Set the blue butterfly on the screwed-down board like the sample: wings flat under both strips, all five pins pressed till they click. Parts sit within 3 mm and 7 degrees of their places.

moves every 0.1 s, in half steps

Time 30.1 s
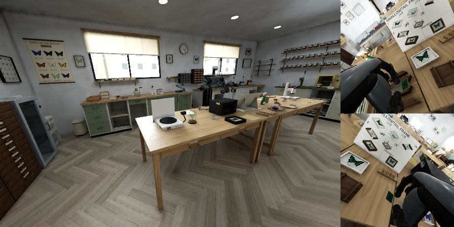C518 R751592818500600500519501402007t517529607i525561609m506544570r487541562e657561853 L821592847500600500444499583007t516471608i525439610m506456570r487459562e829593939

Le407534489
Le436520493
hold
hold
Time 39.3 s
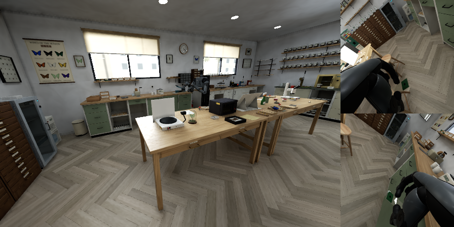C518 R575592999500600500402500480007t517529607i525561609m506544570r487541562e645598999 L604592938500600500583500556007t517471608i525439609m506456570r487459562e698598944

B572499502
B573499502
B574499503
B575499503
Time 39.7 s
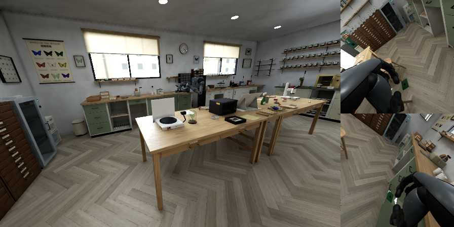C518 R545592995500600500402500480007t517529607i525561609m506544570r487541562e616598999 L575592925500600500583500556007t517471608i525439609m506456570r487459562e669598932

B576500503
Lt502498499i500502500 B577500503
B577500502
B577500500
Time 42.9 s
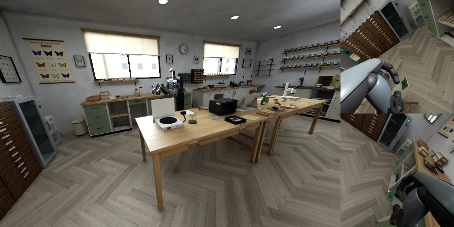C518 R397592929500600500402500479007t517529607i525561609m506544570r487541562e464598992 L428592860500600500582500557007t517471607i525439609m506456570r487459562e518598866

B517500500
B522500500
B527500501
B531500501
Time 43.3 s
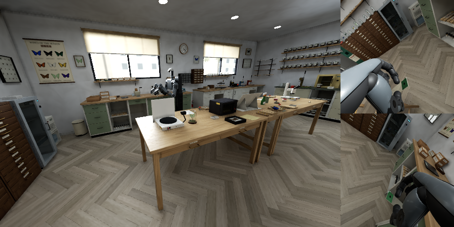C518 R388592925500600500402500479007t517529607i525561609m506544570r487541562e456598989 L418592856500600500582500557007t517471607i525439609m506456570r487459562e510598863

B535500501
B539500501
B543500501
B547500501
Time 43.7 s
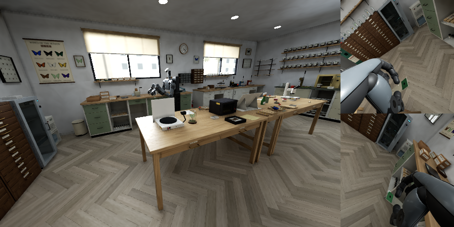C518 R372592918500600500402500479007t517529607i525561609m506544570r487541562e440598982 L402592849500600500582500557007t517471607i525439609m506456570r487459562e495598856

B550500501
B554500501
B557500500
B560500500
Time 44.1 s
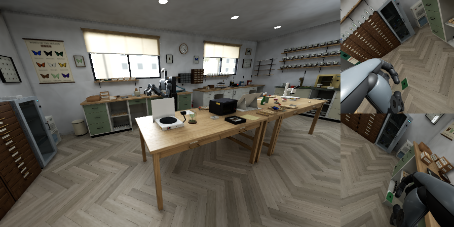C518 R350592909500600500402500479007t517529607i525561609m506544570r487541562e419598973 L381592840500600500582500557007t517471607i525439609m506456570r487459562e474598847

Lt501499500 B563500500
B565500500
B567500500
B570500501
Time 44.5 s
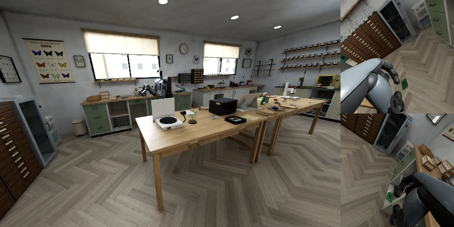C518 R325592897500600500402500479007t517529607i525561609m506544570r487541562e394598962 L355592828500600500582500557007t517472608i525439609m506456570r487459562e449598836

B572500501
B573500501
B574500500
B575500500
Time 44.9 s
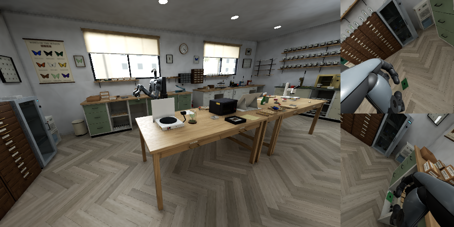C518 R296592884500600500402500479007t517529607i525561609m506544570r487541562e365598949 L326592815500600500582500557007t517472608i525439609m506456570r487459562e420598823

B576500500
B577500501
B577500501
B576500501
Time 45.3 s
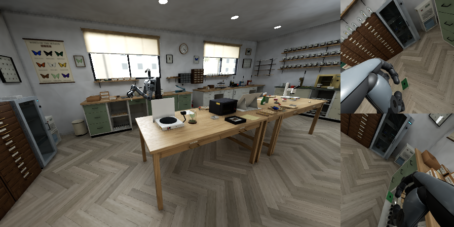C518 R265592871500600500402500478007t517529607i525561609m506544570r487541562e335598936 L296592802500600500582500558007t517472608i525439609m506456570r487459562e390598810

B576500500
B576500500
B575500500
B573500501
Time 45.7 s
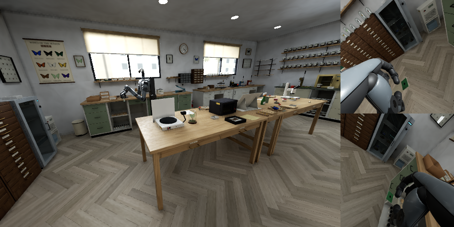C518 R236592858500600500402500478007t517529607i525561609m506544570r487541562e305598922 L266592789500600500582500558007t517472608i525439609m506456570r487459562e360598797

B571500501
B570500500
B568500500
B566500500
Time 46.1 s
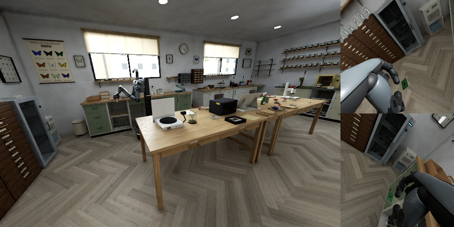C518 R209592845500600500402500478007t517529607i525561609m506544570r487541562e278598910 L239592777500600500582500558007t517472608i525439609m506456570r487459562e333598785

B563500500
B560500500
B557500501
B554500501
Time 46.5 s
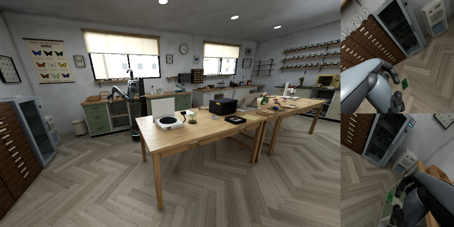C518 R185592835500600500402500478007t517529607i525561609m506544570r487541562e254598899 L216592766500600500582500558007t517472608i525439609m506456570r487459562e309598774

B551500501
B547500500
B544500500
B540500500
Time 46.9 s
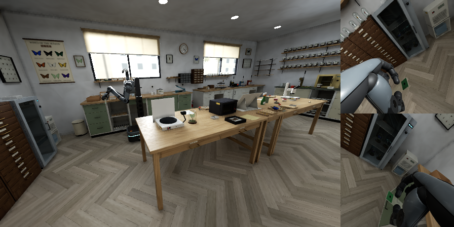C518 R167592827500600500402500478007t517529607i525561609m506544570r487541562e235598891 L198592758501600500582500558007t517472608i525439609m506456570r487459562e290598766

B535500500
B531500500
B527500500
B523500500
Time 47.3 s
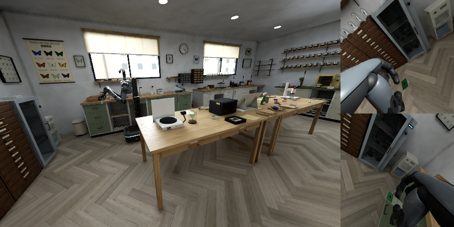C518 R155592821500600500402500478007t517529607i525561609m506544570r487541562e222598885 L186592753501600500582500558007t517472608i525439609m506456570r487459562e278598760

B518500500
B513500500
B509500500
hold
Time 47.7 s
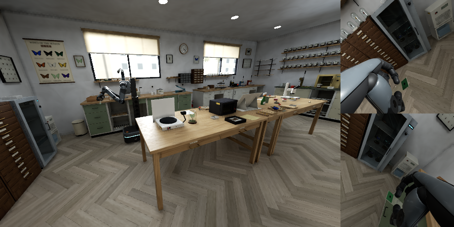C518 R150592819500600500402500478007t517529607i525561609m506544570r487541562e216598883 L181592750501600500581500558007t517472608i525439609m506456570r487459562e272598757

B503500501
B505500505
B511500511
B517500518
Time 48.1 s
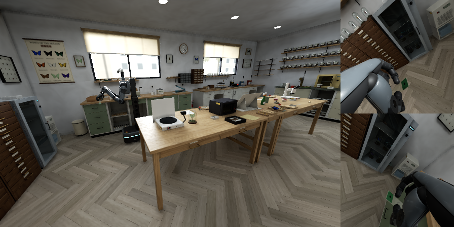C518 R149592816500600500403500476007t517529607i525561609m506544570r487541562e214598881 L181592748500600500580500560007t517472608i525439609m506456570r487459562e271598756

B523500524
R497502496 L497502496 B528501530
B532501535
L501500498 B537501539
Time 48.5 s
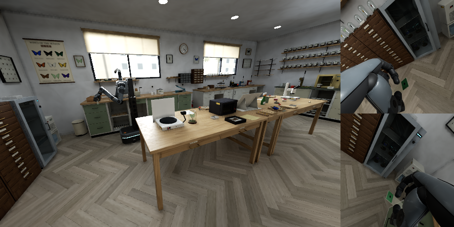C518 R139592798500600500405500467007t517529607i525561609m506544570r487541562e200598870 L178592733500600500575500567007t517472608i525439609m506456570r487459562e267598751

R499500497 Lt500498499i500501500 B542502542
B547502548
B551503552
B555503555
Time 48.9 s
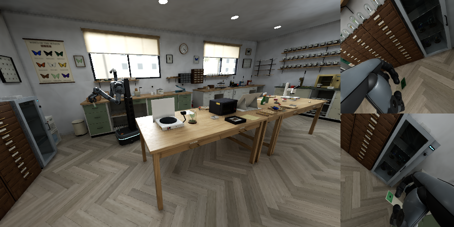C518 R128592768500600500411500454007t517529607i525561609m506544570r487541562e178598850 L176592710501600500564500577007t517471607i525439609m506456570r487459562e262598741

R501500498 Lt500498499i500502499 B558503559
L503500497 B561504561
R501500499 Li500502499 B565504565
Lt500500501i500500501m500500503r500500503 B568504567
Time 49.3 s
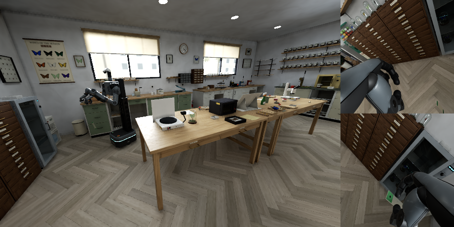C518 R120592728500600500422500438007t517529607i525561609m506544570r487541562e155598818 L178592679500600500548500587004t517469607i525441608m506456571r487459562e257598727

L500502497t500496501i500504501m500500505r500501505 B570505569
Lt500495501m500500504 B571505573
Lt500495500i500505500r500500502 B573505573
Lt500496500i500506500 B574505573
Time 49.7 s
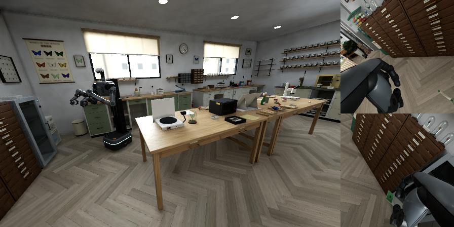C518 R121592680500600500437500422007t517529607i525561609m506544570r487541562e135598776 L187592645501600500528500596000t517465608i525446609m506456575r487460567e254598709

Lt500496500 B478501479
R500500500 Lt500496500
L519486540t500496500
R532462615 L529456612t500500499i500501499
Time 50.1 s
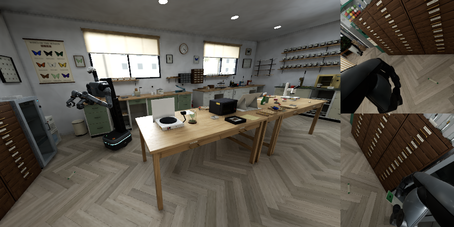C518 R112599681503600509431508428007t518529607i525561609m506544570r487541562e137599785 L178600641505600508533491594000t517461608i524449610m506456575r487460567e259599716

Lt500499499i500502498m500500498r500500498
R566420567 L542420582m500500497r500500497
R584398525468490509500 L544408548481510533500m500500497
R558400487467488507500 L511408514482512535500i500502499m500500498r500500498
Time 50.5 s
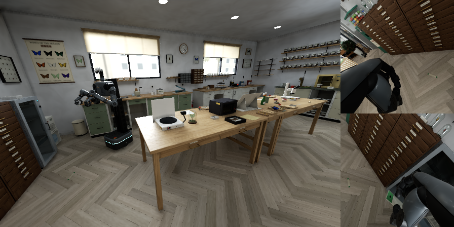C518 R128590705498600499432498427007t518529607i525561609m506544570r487541562e142600796 L193591666500600498533502594000t517461608i524450609m506456572r487460564e264600723

R491436447476490503500 L452434471m500500498
R421544412510500494500 L418538414508502490500
R407580376516502488500 L412576371516498488500 B499500499
R444554394 L448552394
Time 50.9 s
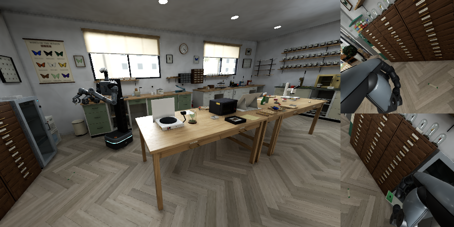C518 R119590692501600496433498425007t518529607i525561609m506544570r487541562e137597782 L181590654497600498535503594000t517461608i524450609m506456571r487460563e253597712

hold
hold
hold
L532472569 B499500500
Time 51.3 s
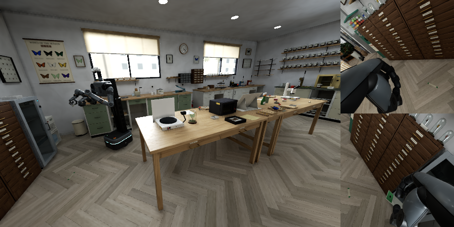C518 R117591687502600498433499426007t518529607i525561609m506544570r487541562e139598786 L180591649498600500535501594000t517461608i524450609m506456570r487460563e256598715

B504500501
B512500501
B521500500
R466522443 B531500497
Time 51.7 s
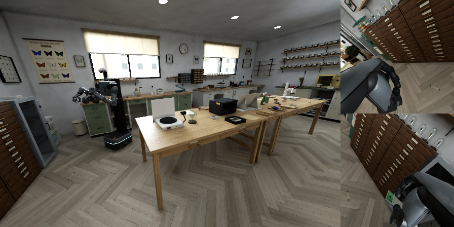C518 R123584692498600493434493425007t518529607i525561609m506544570r487541562e136598779 L186584655495600495534507594000t517461608i524450609m506456570r487460563e253598710

B540500494
B548499494
B553499494
B556499496
